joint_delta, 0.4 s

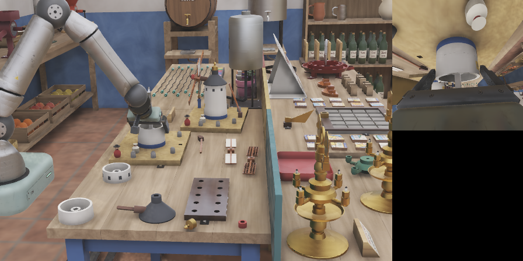R joints -36 28 -9 119 84 39 52, 443 361 78, 7 68 -73, -99 10 0, 108. Torso joints 452. Base. Camera 794 -1416 647, -10 95 -31, 99 10 -3

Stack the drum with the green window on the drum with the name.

R507476491512476511514499 B500500500
